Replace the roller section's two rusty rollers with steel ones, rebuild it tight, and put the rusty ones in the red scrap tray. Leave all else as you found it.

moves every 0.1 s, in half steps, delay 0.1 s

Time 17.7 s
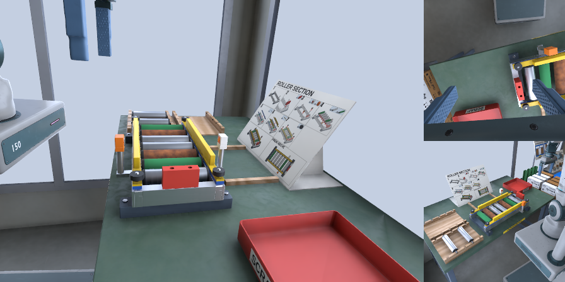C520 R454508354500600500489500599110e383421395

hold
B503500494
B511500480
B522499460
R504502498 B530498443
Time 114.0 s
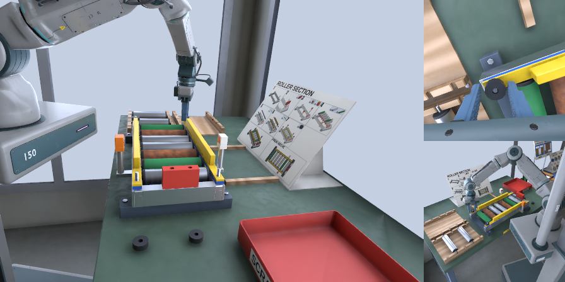C520 R478570497500600500488500401039e460468422

R501500502498624501500
R498498501500622500500
R502498499500622500500
R499500498501624502500
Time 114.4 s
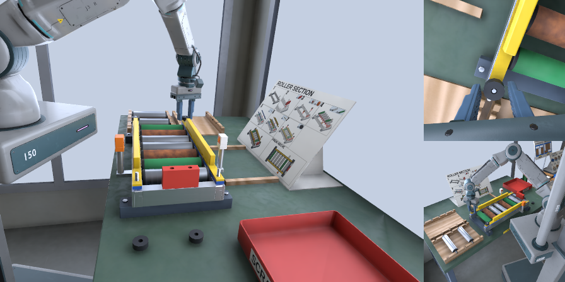C520 R478570497500600500417500445039e455462428

R500500500499624503500e474482525
R500500500499624503500
R502498499498624501500
R500500500500624500500
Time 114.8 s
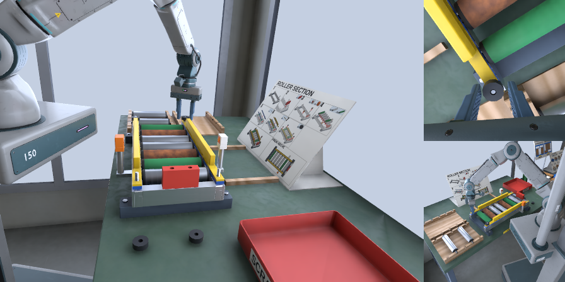C520 R478570497500600500404500528039e450458433

R500500500500622500500
R499500498500622500500
R500500500498624501500
R500500500498624501500e473492528
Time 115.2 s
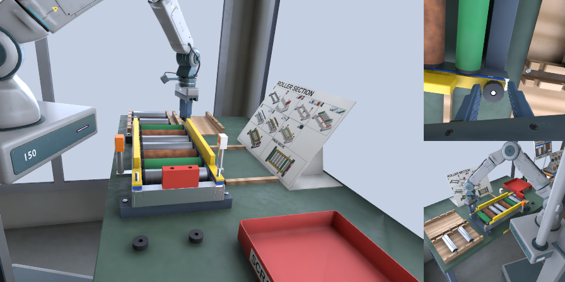C520 R478570496500600500459500591039e443455440

R500500500500624500500
R501500497500622500500
R499500498500622500500
R500500500500624500500
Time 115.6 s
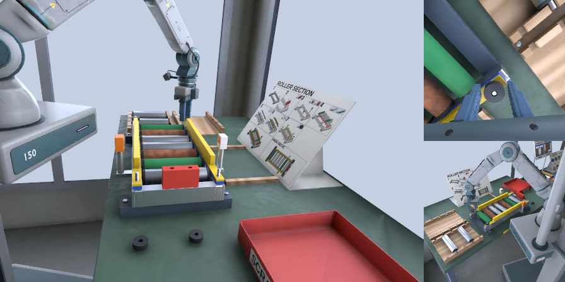C520 R478570496500600500533500594039e437453446

R500500500500624500500
R500498500500624500500
R500498500500622500500
R501500497500622500500
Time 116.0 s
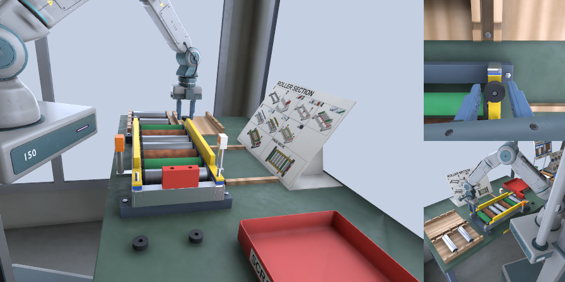C520 R478570497500600500597500525039e431453453

R501500497500620500500
R499500498500610500500
R500500500500590500483
R500500500500554500500
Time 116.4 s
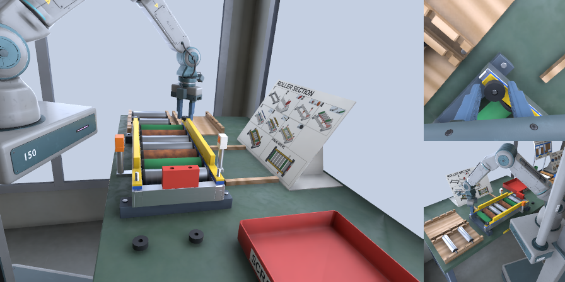C520 R478570496500600500586500448039e424454459

R502500499499524498500
hold
R500500500500500500500
hold
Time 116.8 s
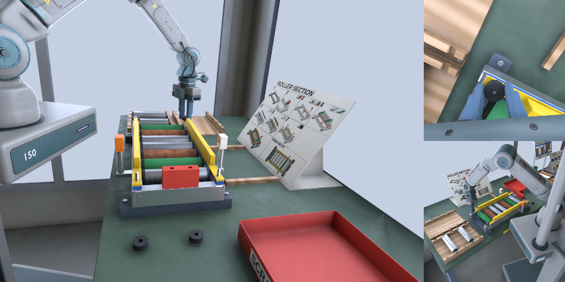C520 R478570496500600500575500434028e422454461

hold
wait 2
R500500500500452500500
R500500500500404500500
R500500500500378500500
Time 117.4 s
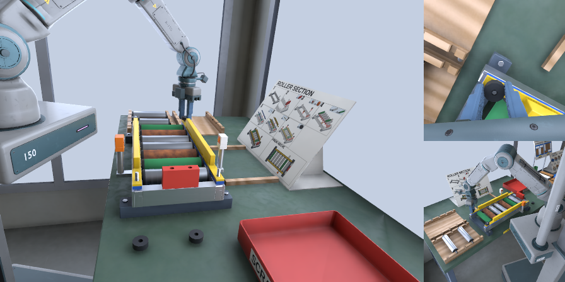C520 R478570496500600500582500442028e423454460

R498500501500376500500
R498500501500376500500
R498500501500376500500
R498500501500376500500
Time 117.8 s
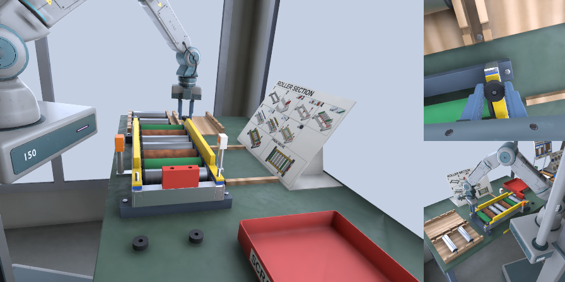C520 R478570496500600500597500525028e429453454

R498500501500376500500
R498500501500376500500
R498500501500376500500
R498500501500376500500
